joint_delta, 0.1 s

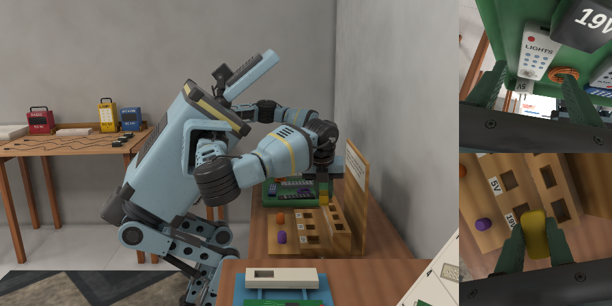R joints 121 100 -66 119 110 -88 -45, 403 -453 187, 17 27 -95, 91 -41 5, 25. L joints 130 17 -103 66 113 -111 -149, 540 158 66, -56 20 -81, -33 -94 -1, 66. Torso joints 190. Base. Camera -18 -1448 643, 14 95 -29, 99 -16 -5

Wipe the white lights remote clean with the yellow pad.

R493448525579475520678494 L502501497502502502501500 B500500500
